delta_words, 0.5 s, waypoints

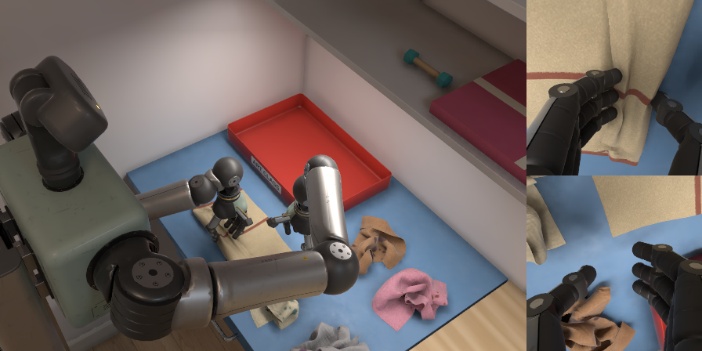R 104 1268 979, -3 98 18, -35 -18 92, 37, tips 0 -28 145, 23 27 147, 0 27 147, -23 27 147. L -85 1323 1045, -1 100 1, -84 -1 -55, 33, tips 0 48 145, 23 -2 147, 0 -3 146, -23 -2 146. Base. Camera 1349, 0 73 69, 100 -1 0

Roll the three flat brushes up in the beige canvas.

R right 0 tipaway 0 open 1t500500500i500500500m500499500r500500500 L left 5 down 3 near 2 tipaway 0 open 12t500483500i500472500m500469501r500472501 B500500500
